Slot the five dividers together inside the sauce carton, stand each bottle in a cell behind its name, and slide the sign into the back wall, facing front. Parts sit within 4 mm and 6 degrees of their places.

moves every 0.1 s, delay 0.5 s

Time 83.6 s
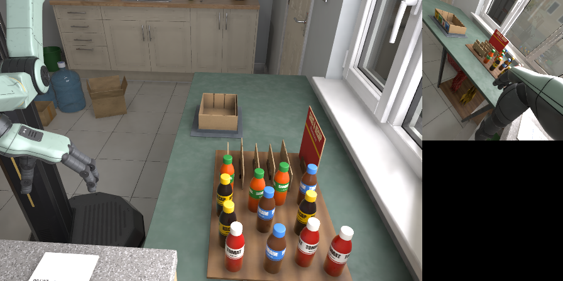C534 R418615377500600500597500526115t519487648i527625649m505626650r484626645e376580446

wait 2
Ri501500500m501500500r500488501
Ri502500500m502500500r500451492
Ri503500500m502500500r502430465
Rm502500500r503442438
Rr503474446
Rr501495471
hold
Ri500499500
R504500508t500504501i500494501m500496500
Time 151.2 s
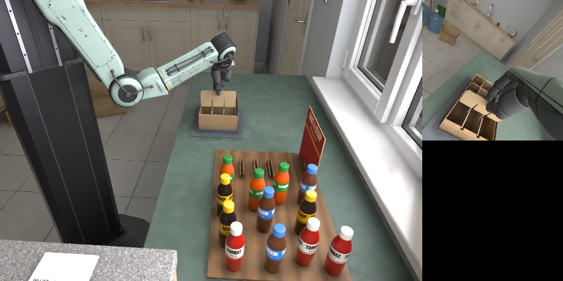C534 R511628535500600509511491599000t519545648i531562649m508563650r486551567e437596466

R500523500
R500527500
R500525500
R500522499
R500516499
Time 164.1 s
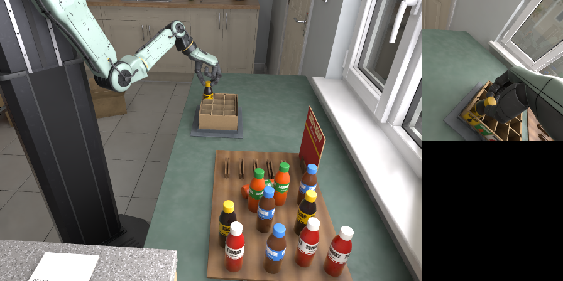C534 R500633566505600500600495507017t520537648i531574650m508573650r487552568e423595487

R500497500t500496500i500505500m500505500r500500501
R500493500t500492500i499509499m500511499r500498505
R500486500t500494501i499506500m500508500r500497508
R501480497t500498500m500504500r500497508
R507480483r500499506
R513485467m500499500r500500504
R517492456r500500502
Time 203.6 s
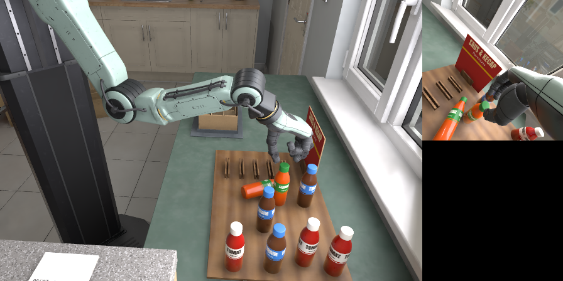C534 R555625418505600501597495523035t519529649i531583650m508583650r487548580e446592433

R500510500t500504500i500494500m500495500
Rt500504500i500494500m500495500
R499501500t500501500i499498500m500499500
R499501500t501512497i498494498m500496498r500500499
Rt502523492i498489496m499491496r500500496
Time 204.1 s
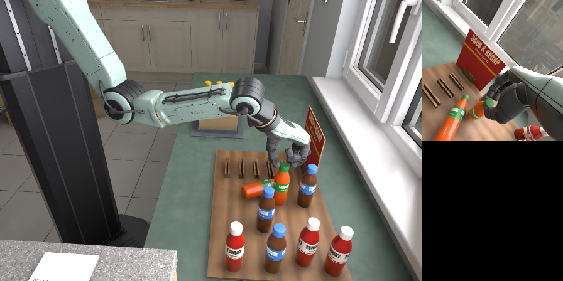C534 R555631418505600501597495523024t520534649i531577650m508579650r487548580e445593434

Rt504531488i498485494m499487494
Ri498485494r500500496
Ri497483494m500486494r500500497
Rr500500497
Rr500501497
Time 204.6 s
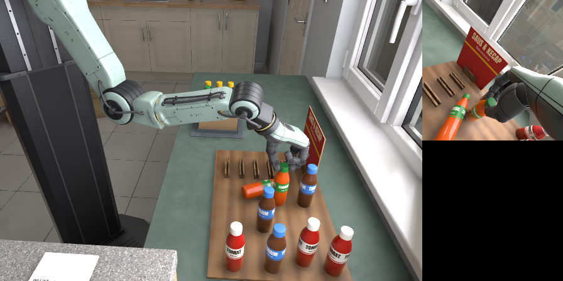C534 R555633418505600501597495523018t519537649i531573651m508575650r487548579e444593434

hold
R500498500t503526491i497485495m499487495r500501497
R500486501t502520493i497488496m499490496r500501497
R499472503r500501497
R496461512500499500500t503523492i497486495m499489495r500501498
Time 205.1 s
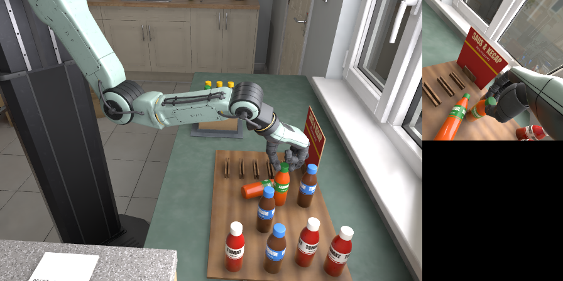C534 R555633418505600501597495523016t520539648i532573650m508575649r487548573e444593434

R493458523500498500500t503525491i498485495m500488495r500502499
R489466536500497500500t503528490i498484494m500487495
R485479545500497501500t503529489i497483494m500486494
R483490550500496501500
R483496551500496500500
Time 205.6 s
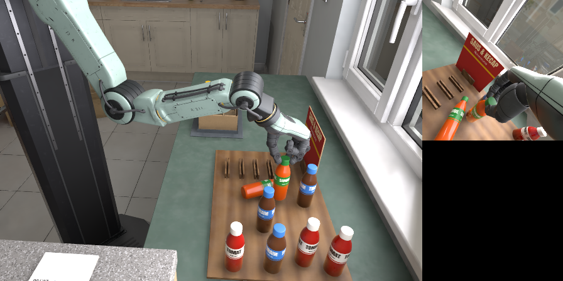C534 R554625419505600501597495523017t519538648i531574650m508575649r487550568e445593434

R483497551501496500500
R483497551501496501500
R483498551500496501500
R483497551500496500500
R483497551501496500500
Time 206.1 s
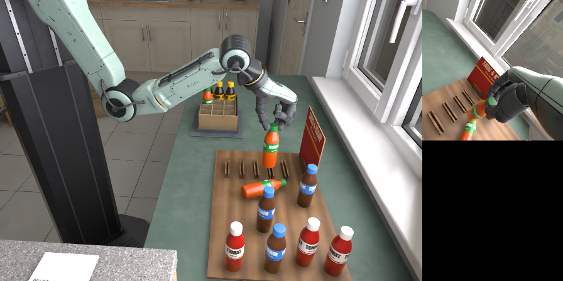C534 R547612442506600501596494529016t519538648i531573650m508574649r487552568e442595441

R483497551501496500500
R483498550501496501500
R483497550501497500500
R483497551501497500500
R483497551500496500500
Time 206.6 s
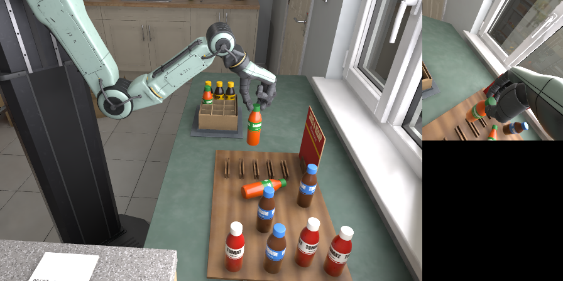C534 R538611470505600501593495535016t519538648i531573650m508574649r487552568e435598451

R483497550500496500500
R483497550501496500500
R484497551501496500500
R484497550501496500500
R483497550501496501500
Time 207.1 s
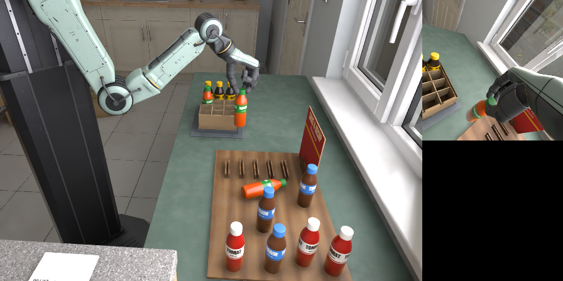C534 R529610499505600502591495541016t519538648i531573650m508574649r487552568e431599459

R483497551501496500500
R483497551501496500500
R483498547500496500500
R488504535
R493511521501499500500
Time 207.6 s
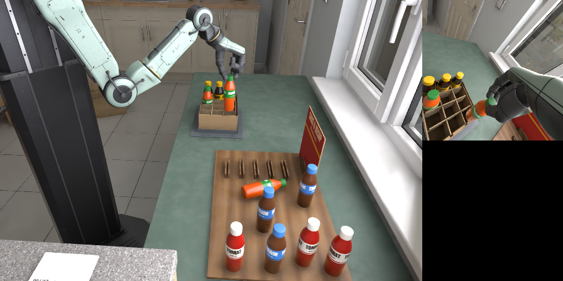C534 R520609527505600502588495548016t519538648i531573650m508574649r487552568e431598468

R497508509
R499502501
Rt505529489
hold
hold
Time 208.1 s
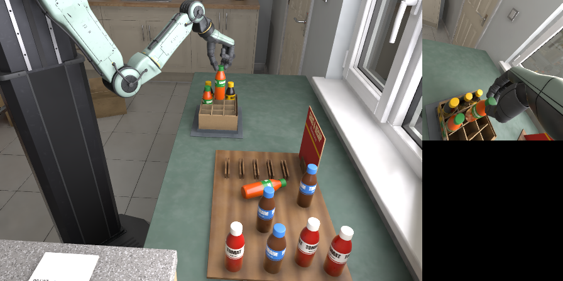C534 R512610552505600502585495553016t519538648i531573650m508574649r487552568e431595479

hold
hold
R499504499500499500500
R499510500
R500513500
